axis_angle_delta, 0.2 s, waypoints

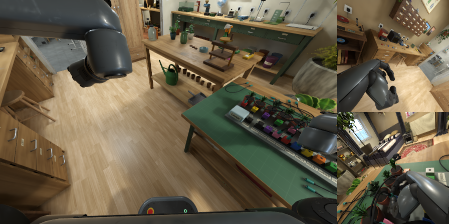R 381 -676 77, 73 -45 -52, -62 -76 -20, 0, tips 17 34 108, 25 56 109, 6 45 63, -14 43 57. L 507 243 344, 90 19 -40, 31 -91 27, 5, tips 17 -31 108, 25 -61 109, 6 -44 75, -13 -40 66. Base. Head -1 47. Camera 129 -1 526, 68 -2 -74, -3 -100 0

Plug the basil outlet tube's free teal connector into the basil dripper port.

right position: 0.0 0.0 -0.3; rotation: 0.23 0.89 0.40 0.6; thumb: 0.3 1.5 -0.7; index: -0.1 -1.5 -1.0; middle: 0.0 0.0 0.0; ring: 0.0 0.0 0.0
left position: 0.1 -0.2 0.0; gripper: 0.4; thumb: 0.0 0.0 0.0; index: 0.1 0.0 0.0; middle: 0.0 0.0 0.0; ring: 0.0 0.0 -0.1
base: 0.0 0.0 0.0
